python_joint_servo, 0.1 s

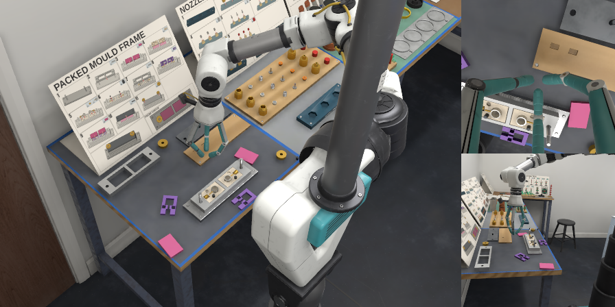R joints 79 51 -105 90 -95 62 -35, 507 -224 860, 2 8 -100, -25 -96 -8, 15, tips 0 -14 199, 12 7 199, -12 7 199. Torso joints 470. Base. Camera -283 518 2182, 43 -46 -78, -73 -69 1
arm.servo_j([1.371, 0.897, -1.835, 1.572, -1.658, 1.085, -0.619])
arm.gripper.move(0.015)
arm.move_thumb(0.000, -0.014, 0.199)
arm.move_index(0.012, 0.007, 0.199)
arm.move_middle(-0.012, 0.007, 0.199)
torso.move(0.470)
base.move(0.000, 0.000, 0.000)

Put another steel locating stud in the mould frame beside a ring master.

arm.servo_j([1.371, 0.834, -1.820, 1.358, -1.585, 1.139, -1.226])
